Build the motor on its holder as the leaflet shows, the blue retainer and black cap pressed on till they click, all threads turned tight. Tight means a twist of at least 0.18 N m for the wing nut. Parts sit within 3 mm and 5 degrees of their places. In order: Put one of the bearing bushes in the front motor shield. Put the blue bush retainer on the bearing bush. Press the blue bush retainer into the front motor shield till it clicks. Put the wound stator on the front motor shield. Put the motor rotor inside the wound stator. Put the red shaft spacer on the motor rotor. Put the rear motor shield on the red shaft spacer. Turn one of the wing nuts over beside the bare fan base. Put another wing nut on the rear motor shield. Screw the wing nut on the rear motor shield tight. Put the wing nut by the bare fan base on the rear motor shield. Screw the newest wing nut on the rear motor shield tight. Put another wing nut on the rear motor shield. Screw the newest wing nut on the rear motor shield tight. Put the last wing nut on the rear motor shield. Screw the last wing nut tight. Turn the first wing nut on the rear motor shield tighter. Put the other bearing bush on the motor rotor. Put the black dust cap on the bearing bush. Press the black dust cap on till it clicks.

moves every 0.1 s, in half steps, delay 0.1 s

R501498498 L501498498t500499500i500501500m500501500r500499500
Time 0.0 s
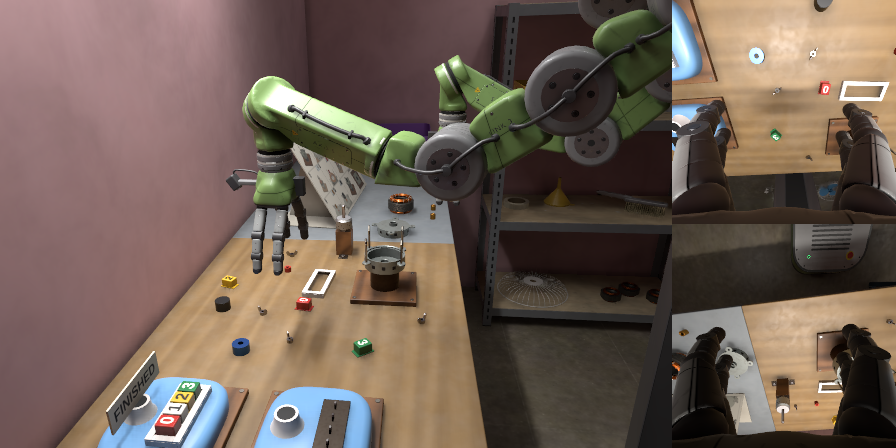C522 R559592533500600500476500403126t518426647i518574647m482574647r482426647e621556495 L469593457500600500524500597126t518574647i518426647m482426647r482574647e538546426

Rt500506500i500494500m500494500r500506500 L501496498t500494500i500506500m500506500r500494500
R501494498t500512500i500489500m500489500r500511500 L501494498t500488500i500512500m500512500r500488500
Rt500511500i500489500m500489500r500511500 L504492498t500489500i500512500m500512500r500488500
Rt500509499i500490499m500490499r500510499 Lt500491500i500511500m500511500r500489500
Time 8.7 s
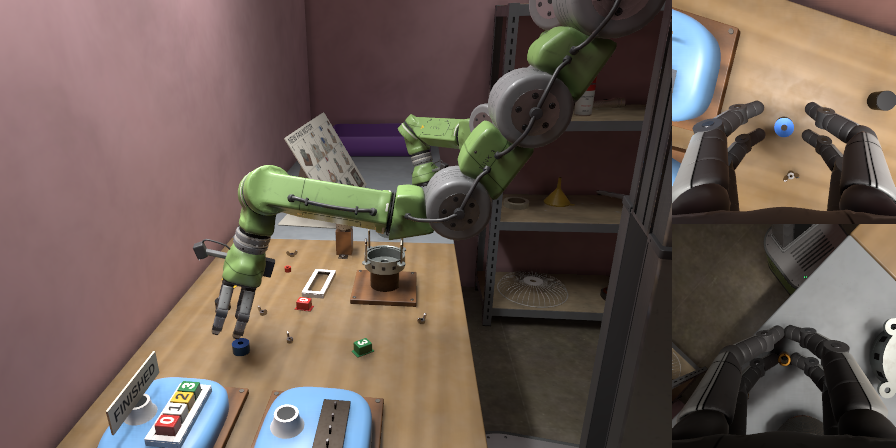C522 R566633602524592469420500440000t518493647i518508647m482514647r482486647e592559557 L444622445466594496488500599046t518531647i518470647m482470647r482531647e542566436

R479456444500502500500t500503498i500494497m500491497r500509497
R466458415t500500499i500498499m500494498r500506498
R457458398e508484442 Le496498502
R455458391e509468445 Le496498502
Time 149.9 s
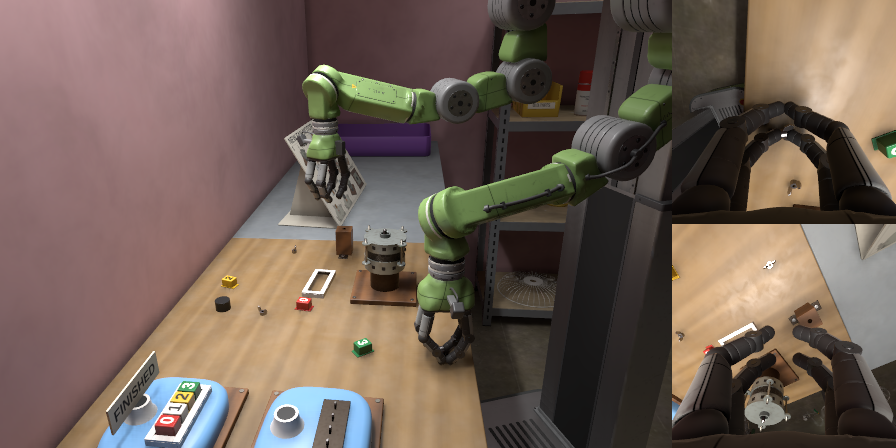C522 R488596541500600500564500577019t519483646i518518646m482518647r482482647e564544553 L539635436501600495400501500000t518506647i518493647m482491647r482511647e611552459

hold
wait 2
L501480498496500502500
L500462497489502501500
L495462491467508502500
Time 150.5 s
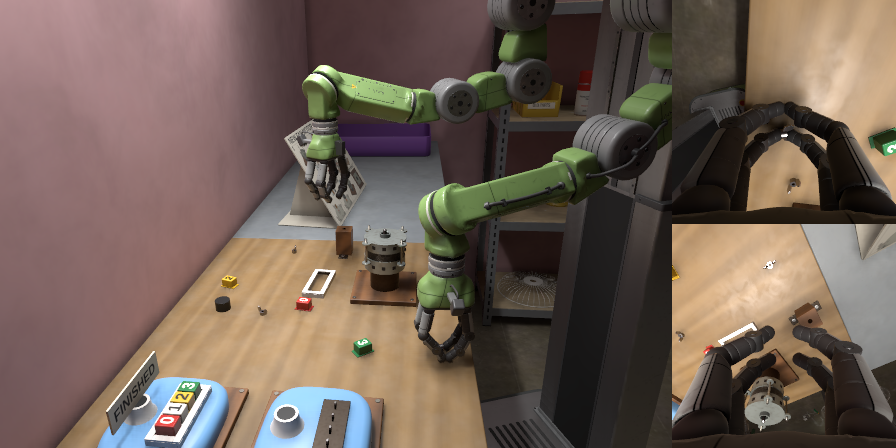C522 R488596541500600500564500577019t519483646i518518646m482518647r482482647e564544553 L539634436500600494400500500000t518506647i518494647m482491647r482510647e611551459

L490476484446516502500
L485486480434518505500
L484492479430520507500t500498499i500504498
L483496476429520511500
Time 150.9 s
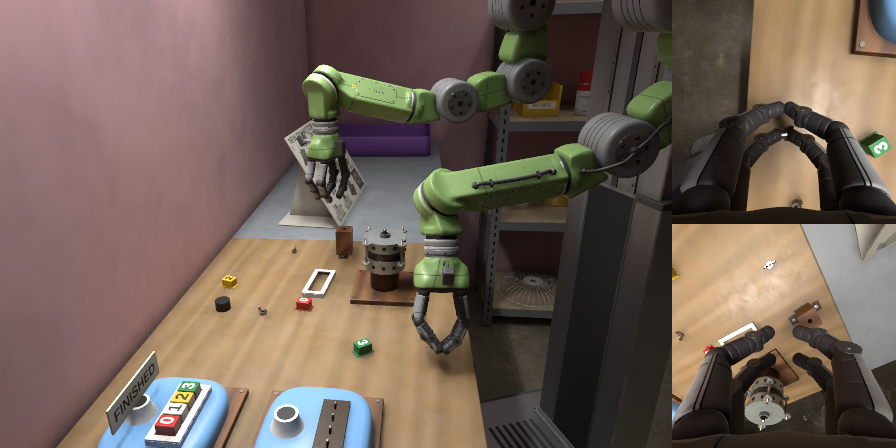C522 R488596541500600500564500577019t519483646i518518646m482518647r482482647e564544553 L536628431495590456401500510000t518506647i518494647m482491647r482510647e614551461

L483496476427520513500
L485496475428520516500
L486496476431520518500
L488500477441518519500
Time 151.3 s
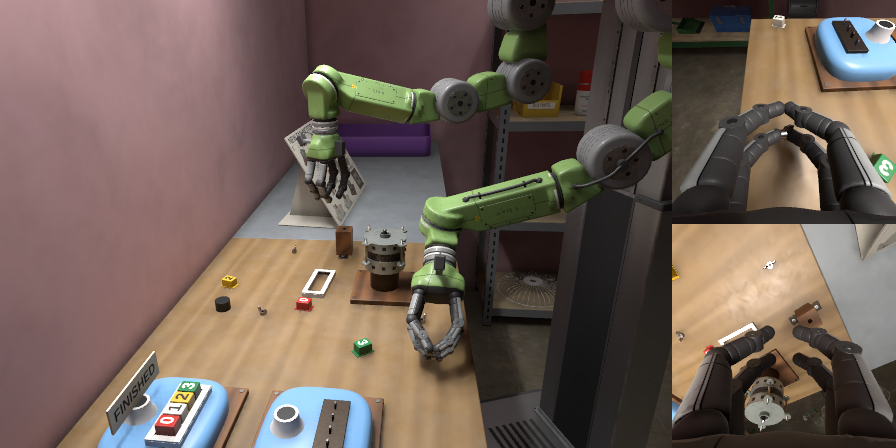C522 R488596541500600500564500577019t519483646i518518646m482518647r482482647e564544553 L532626425480556420403500525000t518506647i518494646m482491647r482510647e614557463

L490504481452514515500
L495512488470510509500
L499520494485506506500
L501516498
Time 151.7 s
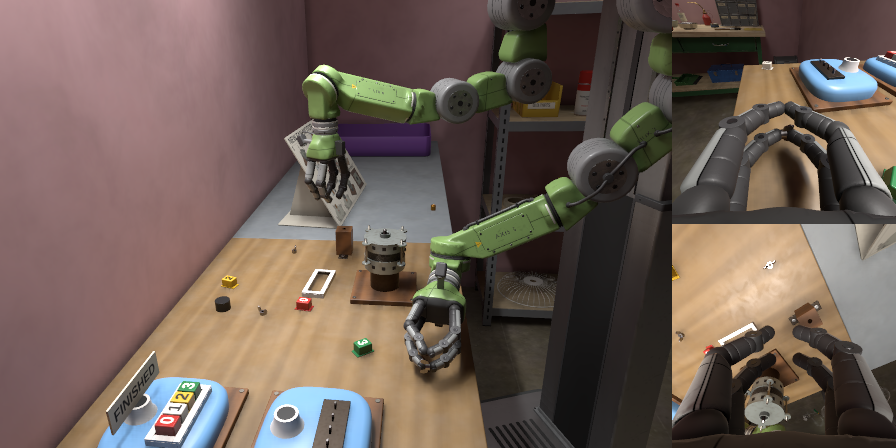C522 R488596541500600500564500577019t519483646i518518646m482518647r482482647e564544553 L530627421468528410406500533000t518506647i518494646m482491647r482510647e610563465

L503506500i500503498
hold
hold
L501504498500498500500
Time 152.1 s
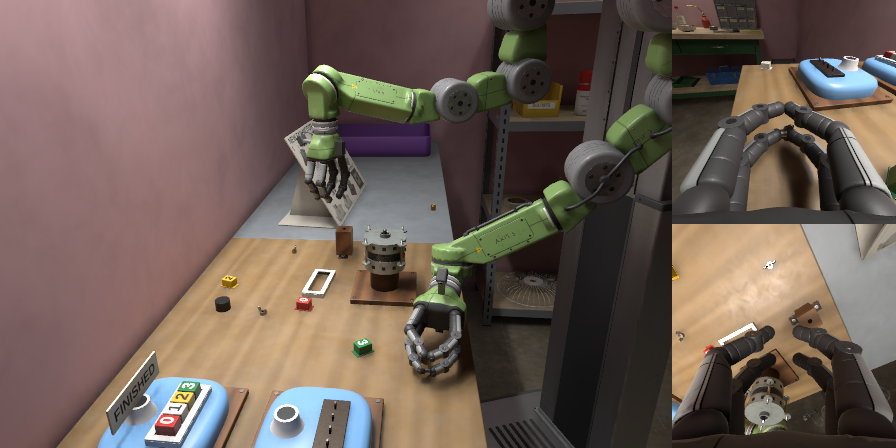C522 R488596541500600500564500577019t519483646i518518646m482518647r482482647e564544553 L530629421467527409406499534000t518506646i518493646m482491647r482510647e609564465

L501510498
L500510500500498500500t500498499
L502508501
L502504501500498500500
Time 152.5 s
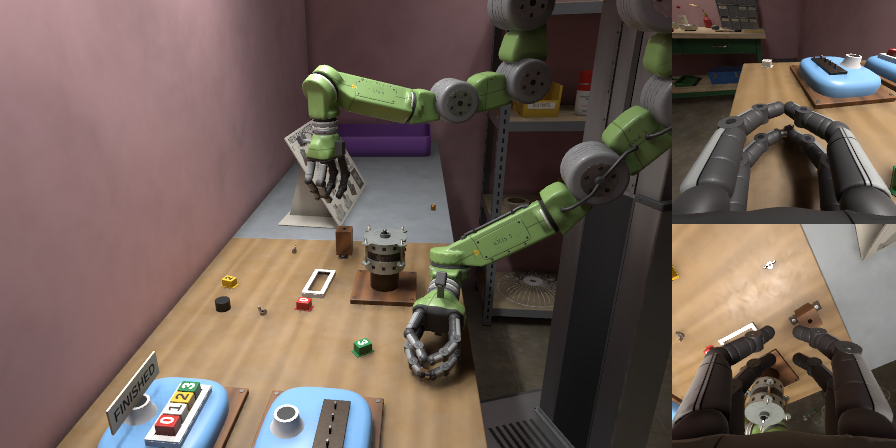C522 R488596541500600500564500577019t519483646i518518646m482518647r482482647e564544553 L530630421468527409406500533000t518506646i518493646m482491647r482510647e608565465

L503502500
L503502500501498498500
Lt500498499
hold
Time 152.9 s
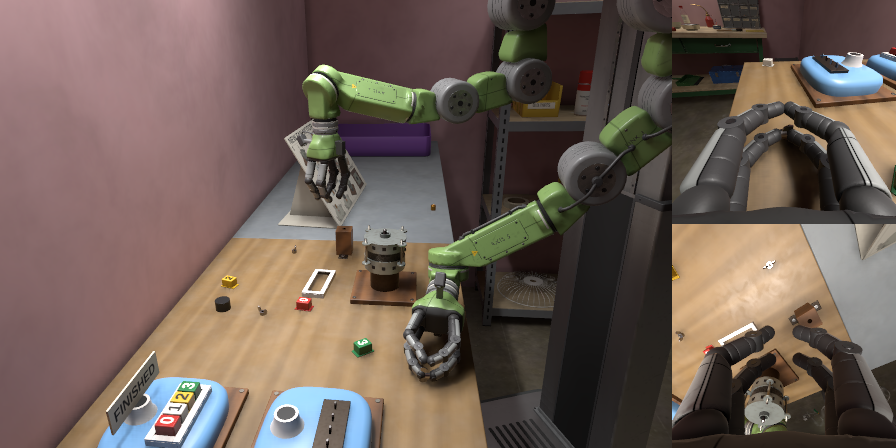C522 R488596541500600500564500577019t519483646i518518646m482518647r482482647e564544553 L530631422470527409405500532000t518506646i518493646m482491647r482510647e607565466

hold
L503500497504500498500
L502500494509498495500
L502500494514498496500
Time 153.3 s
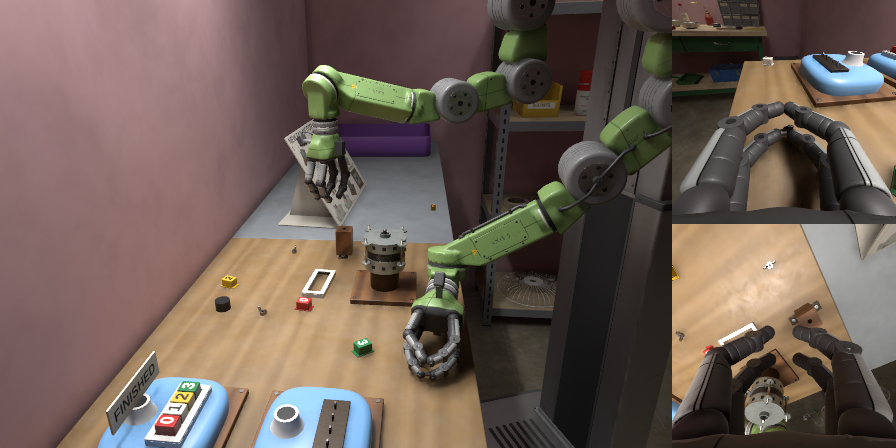C522 R488596541500600500564500577019t519483646i518518646m482518647r482482647e564544553 L529631421470528409405500532000t518506646i518493646m482491647r482510647e607565465

L501500496514500496500
L501500496508500496500
hold
hold
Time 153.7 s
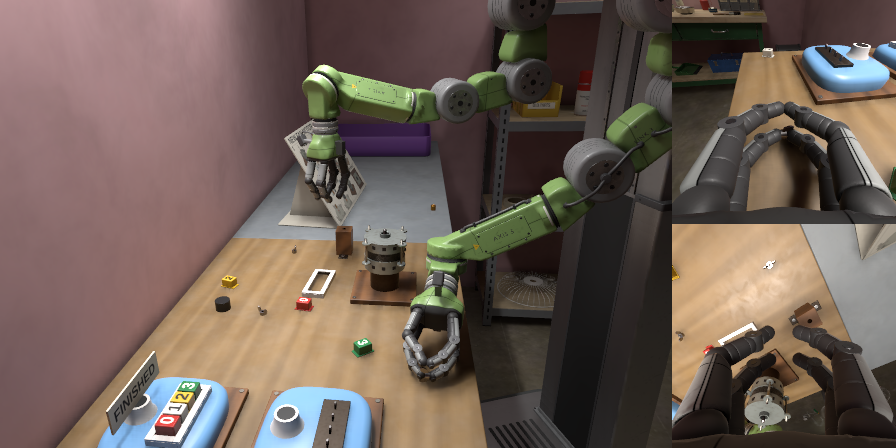C522 R488596541500600500564500577019t519483646i518518646m482518647r482482647e564544553 L529631421471536411405500531000t518506646i518493646m482491647r482510647e609563465

L504502498r500495498
L508502496502502501500t500505500i500497500m500499499r500501499
L508504496t500517501i500485501m500487500r500512500
L508504496t500523501i500477501m500479500r500519500
